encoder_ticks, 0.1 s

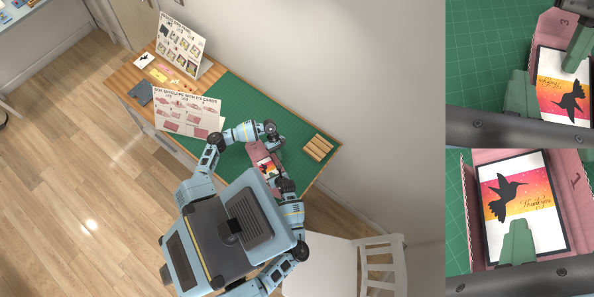R joints 101 -7 -79 69 -101 58 -20, 497 237 845, 1 63 -78, 100 0 1, 0. L joints 90 51 -50 75 -69 85 -72, 579 294 884, 1 -71 -71, -100 -1 -1, 0. Torso joints 360. Base. Camera 113 -145 2399, 12 39 -91, 91 -42 -6
3201,1965,1148,2834,902,2704,1822,0,3070,2632,1479,2905,1260,3015,1224,0,360,0,0,2048

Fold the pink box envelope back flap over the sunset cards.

3195,1958,1141,2817,900,2705,1816,0,3037,2672,1489,2974,1275,2997,1243,0,360,0,0,2048
